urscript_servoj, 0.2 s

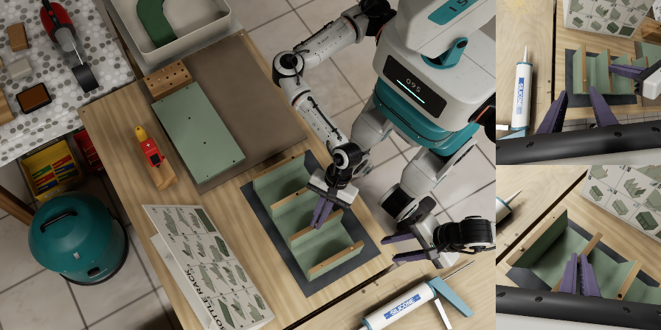R joints 92 9 -91 90 64 -76 -113, 546 63 137, 48 15 -87, 30 -95 0, 6. L joints 95 73 -75 111 104 -76 -141, 478 264 245, 35 -40 -85, -8 -91 40, 44. Torso joints 331. Base. Camera 937 314 1628, -22 -32 -92, -75 66 -5
servoj([1.6010, 0.1521, -1.5923, 1.5713, 1.1218, -1.3335, -1.9711]) # right
rq_move(243) # right
servoj([1.6512, 1.2761, -1.3074, 1.9304, 1.8186, -1.3304, -2.4616]) # left
rq_move(167) # left
set_torso([0.331])
set_base([0.000, 0.000, 0.0000])

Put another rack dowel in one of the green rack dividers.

servoj([1.5961, 0.1572, -1.5958, 1.5774, 1.1203, -1.3289, -1.9675]) # right
rq_move(254) # right
servoj([1.6526, 1.2731, -1.3067, 1.9255, 1.8202, -1.3335, -2.4625]) # left
set_torso([0.330])
set_base([0.000, 0.000, 0.0002])
